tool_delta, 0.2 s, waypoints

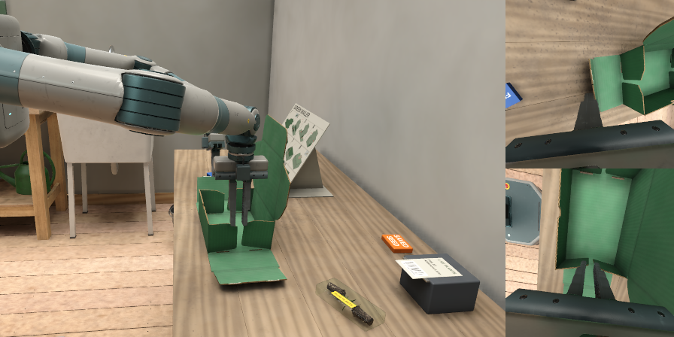R -15 458 1012, 0 100 1, 98 -1 20, 19. L -100 491 1367, 7 94 -33, 20 -34 -92, 0. Base. Camera 542, 1 30 95, 100 -5 0

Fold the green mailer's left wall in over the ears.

R497499511501500500502 L500517506499499500500 B500500500
